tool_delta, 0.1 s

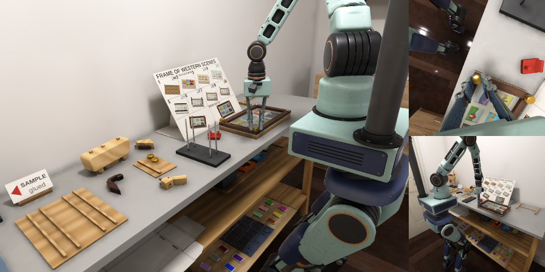R 177 416 999, 0 100 0, -100 0 6, 23. Base. Camera 477, -3 41 91, 100 6 0

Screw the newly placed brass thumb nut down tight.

R500500500500500499510 B500500500
